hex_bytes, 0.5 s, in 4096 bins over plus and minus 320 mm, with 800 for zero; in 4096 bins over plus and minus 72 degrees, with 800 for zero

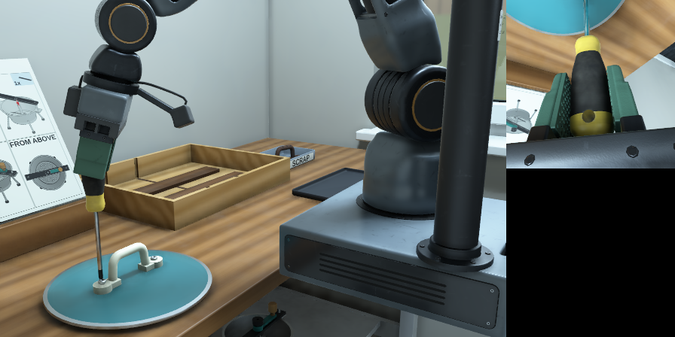R -214 165 672, -29 96 -3, 12 0 -99, 32. Base. Camera 368, 0 25 97, 100 1 0

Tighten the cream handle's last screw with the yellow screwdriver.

8098018258747F89B7C4A800800800
